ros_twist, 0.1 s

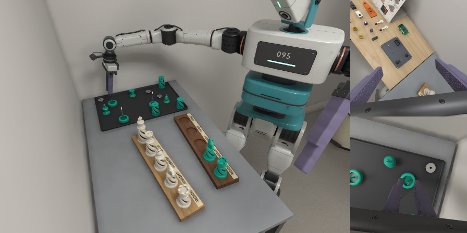R 362 -789 900, 18 -10 -98, -49 -87 0, 26. L 701 186 1220, 55 -14 -82, 38 -83 40, 128. Camera 1008 80 1506, -65 -44 -62, -55 84 -1

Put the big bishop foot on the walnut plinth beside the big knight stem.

right_twist: {linear: {x: 0.006, y: 0.005, z: -0.100}, angular: {x: 0.00, y: 0.00, z: 0.00}}
right_gripper: {position: 0.026}
left_twist: {linear: {x: 0.000, y: 0.000, z: 0.000}, angular: {x: 0.00, y: 0.00, z: 0.00}}
left_gripper: {position: 0.128}
